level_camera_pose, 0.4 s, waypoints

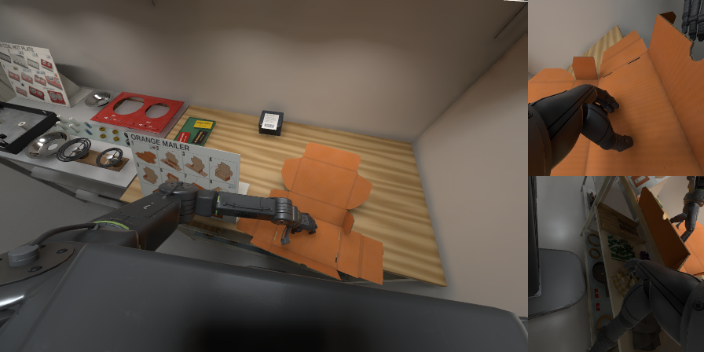R 253 743 -112, 4 100 -7, -55 8 83, 81, tips 13 -31 89, 18 110 89, 3 110 90, -11 111 88, -26 105 70. L 146 690 179, -3 100 -4, -100 -3 -5, 52, tips 12 -7 104, 18 -72 105, 3 -71 105, -10 -72 102, -23 -74 92. Base. Head 8 58. Camera 1566, 0 85 53, 100 0 0
R563686222504600493445508583081t500500500i500500500m500500500r500500500l500500500 L537673295497600496400497495052t500500500i500500500m500500500r500500500l500500500 B500500500 E500500

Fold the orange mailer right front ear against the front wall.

R562684226500600500447500585081i499500500m501500500 L536676295494600495400493495059t500499500m500486503r500499500l500499500
